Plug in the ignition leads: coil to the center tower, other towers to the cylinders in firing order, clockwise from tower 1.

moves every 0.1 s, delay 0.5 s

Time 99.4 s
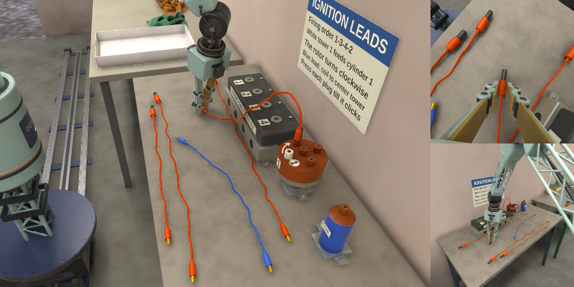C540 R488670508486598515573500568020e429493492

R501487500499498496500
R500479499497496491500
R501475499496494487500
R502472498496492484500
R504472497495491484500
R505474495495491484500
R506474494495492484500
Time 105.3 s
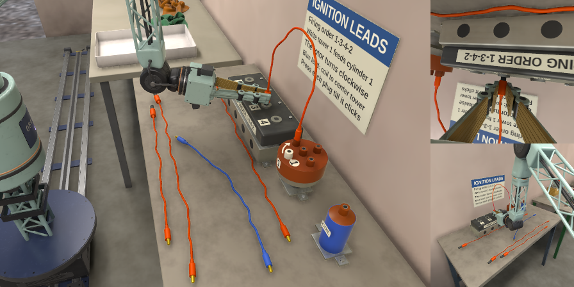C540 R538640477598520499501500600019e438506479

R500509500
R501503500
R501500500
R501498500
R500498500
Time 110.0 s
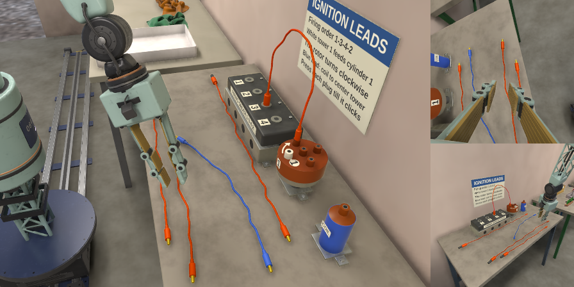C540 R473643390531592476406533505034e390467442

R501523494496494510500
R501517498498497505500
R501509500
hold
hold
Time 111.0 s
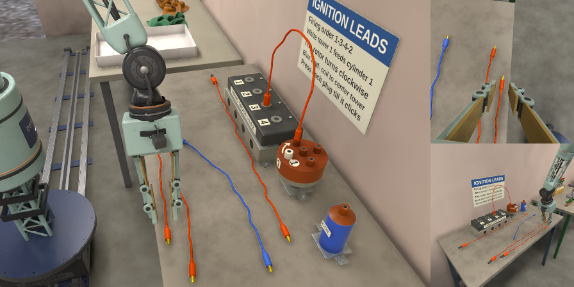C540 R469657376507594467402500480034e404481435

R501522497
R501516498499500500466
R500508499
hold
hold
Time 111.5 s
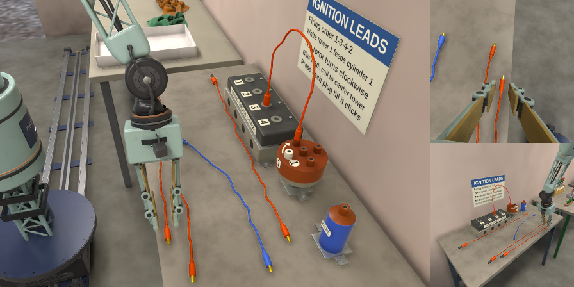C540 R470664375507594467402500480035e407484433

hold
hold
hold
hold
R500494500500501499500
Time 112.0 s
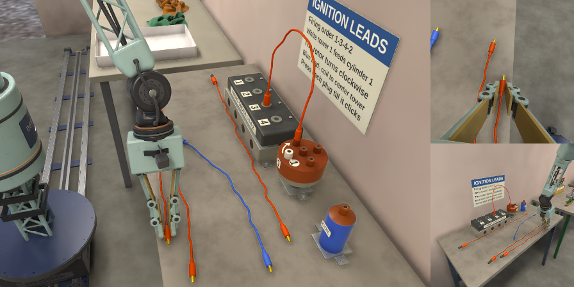C540 R470670374507594466402500480016e411489431

R500487501500502498500
R500474502502507497500
R502465503504513497500
R505459504506516496500
R509460506507516495500
R516463508508516494500
R522466510510515494500
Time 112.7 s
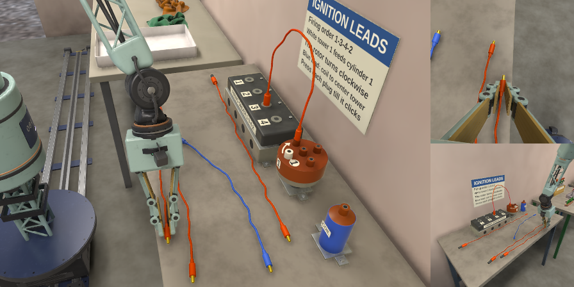C540 R470667374507594466402501481014e409487432

R528472511511513493500
R533476512512512492500
R535481513514512491500
R537486513515511491500
R537488512515509490500
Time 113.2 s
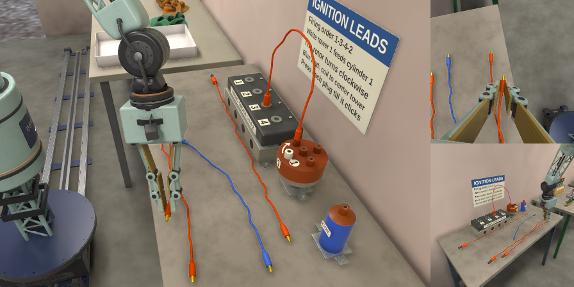C540 R473647377508596473401510509014e400476436

R537489512515509490500
R535490512516509490500
R535491512517508490500
R535490512517507489500
R534490511516507489500
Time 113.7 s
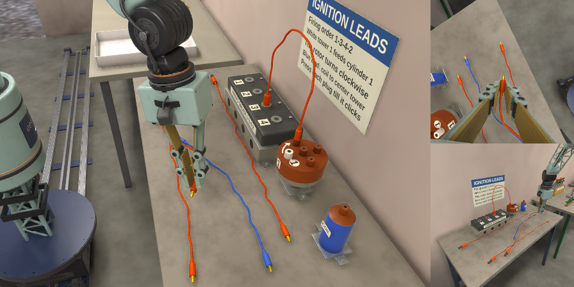C540 R490635383515599491408517535014e399476435

R534491511516507489500
R534490511517507488500
R533490511517507488500
R533491511517506488500
R533491511516506488500
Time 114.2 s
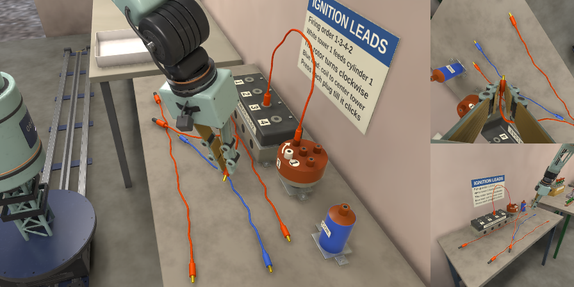C540 R508630390529595514417518553014e402482429

R533491511516506487500
R533491511516506487500
R533493511516506487500
R534496513517506488500
R533497514517507488500
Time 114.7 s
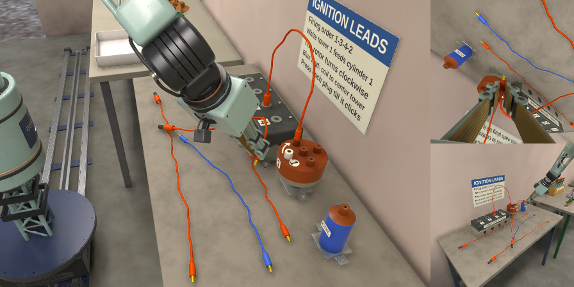C540 R526625396547582534427514567014e405489421

R534501514516508487500
R534504515514507487500
R533510517511504490500
R531515518506502494500
R523514514503501496500
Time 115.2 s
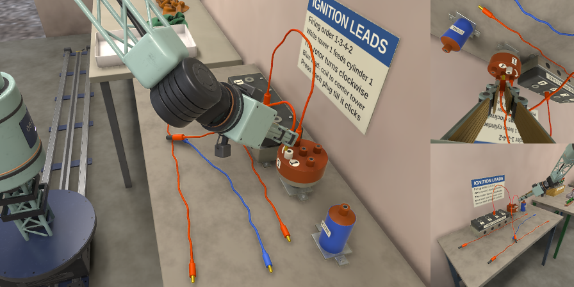C540 R543621402564560548437507577014e411499415

R515510509501500498500
R507505504
hold
hold
hold
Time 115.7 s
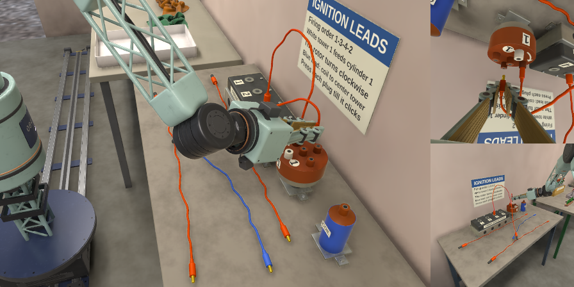C540 R560624411576538552444499583014e421513414

hold
hold
hold
hold
hold
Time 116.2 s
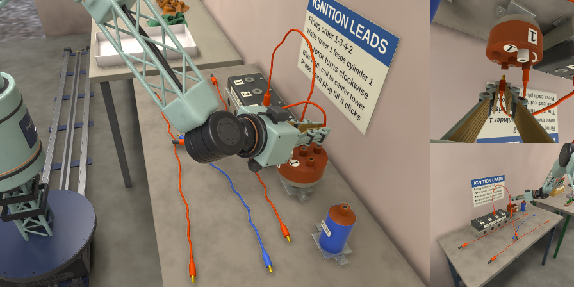C540 R564627413577536553444500583014e425517415

R500503500
R500507500
R500509500
R500508500
R500506500
R500505500
R500504500
R500503500
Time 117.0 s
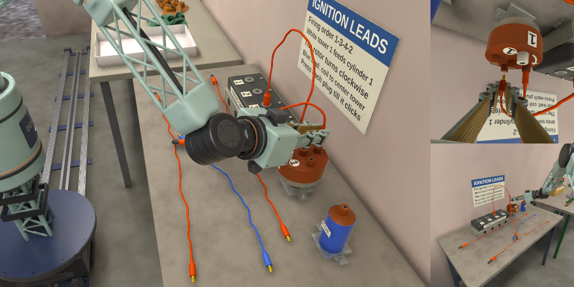C540 R564629413577536553444500583014e425518414

R500503500
hold
hold
hold
R500506500
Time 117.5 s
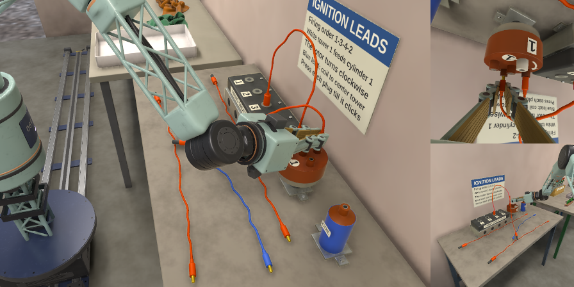C540 R564632413577536553444500583014e426520414

R500510500
R500513500500500500500
R500515500
R500518500
R500521500
R500521500
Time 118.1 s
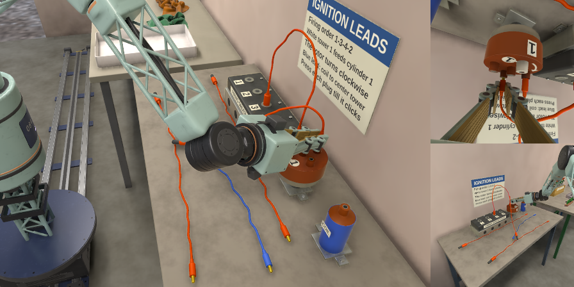C540 R564633413577536553444500583014e426521414

hold
hold
hold
R501510500
R501503501
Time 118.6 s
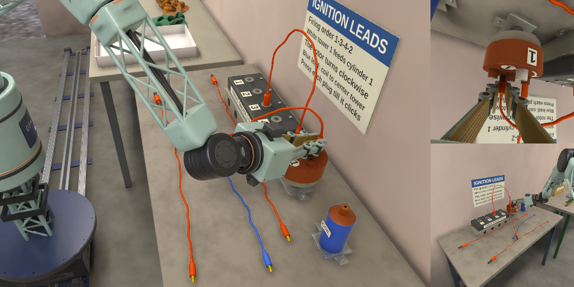C540 R564636413578533553443501582015e428525412

R501499501
R501497500
hold
hold
R501499500500500499512
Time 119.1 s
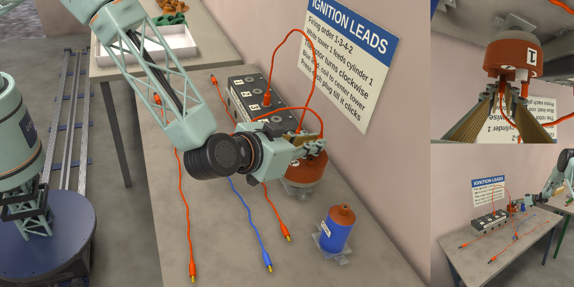C540 R564636413577534553443500582014e428524412

R501501500
R500501499
R499500498
R495498496501501500500
R488495492501502501500
R479491488502503505500
R471489486503503510512
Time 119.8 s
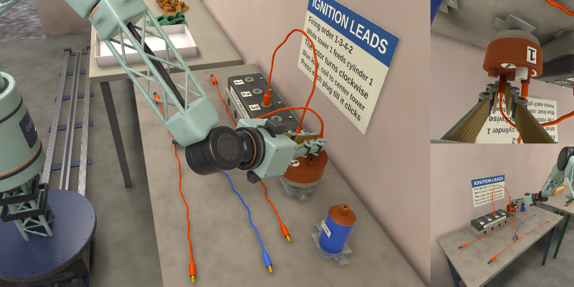C540 R564636413577537553443500582014e427522413

R466489490504503515500
R465492496504503518500
R466495504504503520500
R466498509504503520500
R466500514503503521500
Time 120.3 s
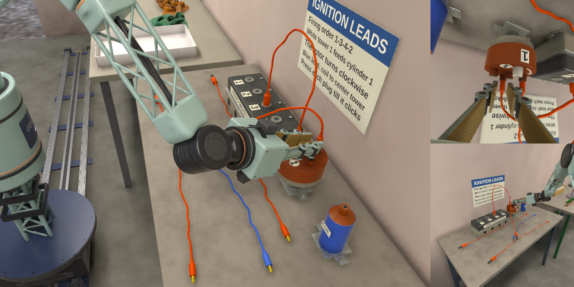C540 R558633409577538551447496584030e424518412

R467502518502504521500
R468504522501504521500
R469505522500505521500
R468506523499505521500
R467505525498505520500
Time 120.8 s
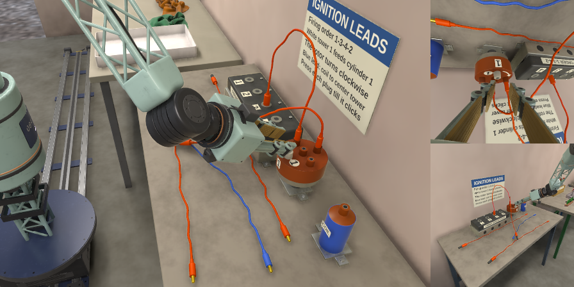C540 R539630410566556549458474587039e413502415

R467505525497506520500
R466506526496507520500
R465506527494508519500
R463506528493509518500
R461506530492509517500
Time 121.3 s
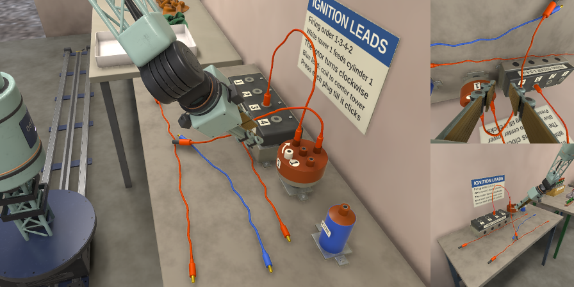C540 R522633421549576544480461590039e408488426

R460507530491509517500
R458507532490510516500
R457509533489510514500
R458514533488510513500
R462520530488510511500
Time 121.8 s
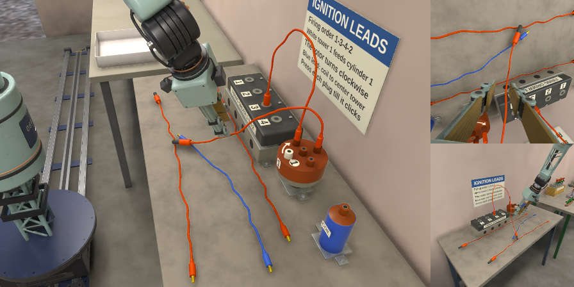C540 R503636435529591531506466594039e403477442

R473529522490509509500
R485533513492507507500
R496530505495504506500
R500520501498502504500
R500509499
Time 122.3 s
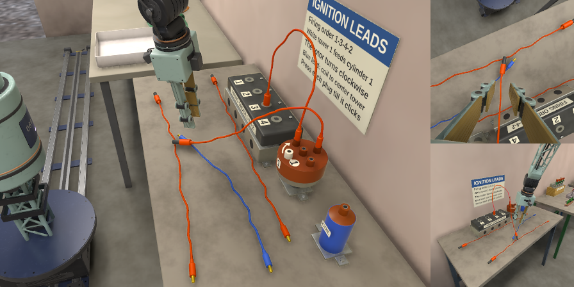C540 R481641451512599509530487594039e398467461

hold
hold
hold
R502505500500499502500
R503511499501498503500
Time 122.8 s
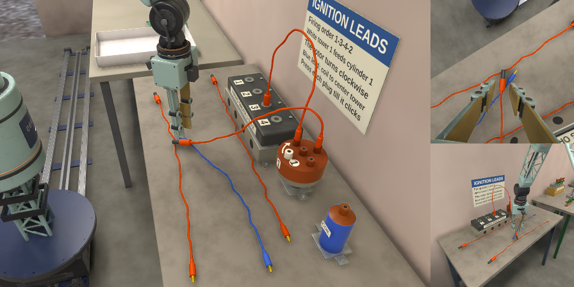C540 R475655456503600499540500592039e407473469

R505519499502498504500
R503522498502498505500
R503520499502498504500
R502515500501499502500
R501508500
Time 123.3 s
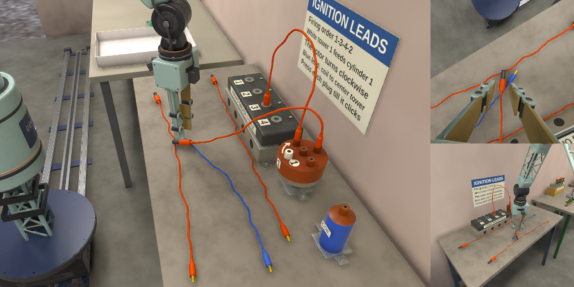C540 R476656456501600499539500592039e408474469

R500504500
hold
R500500500
hold
R500500500500500500462
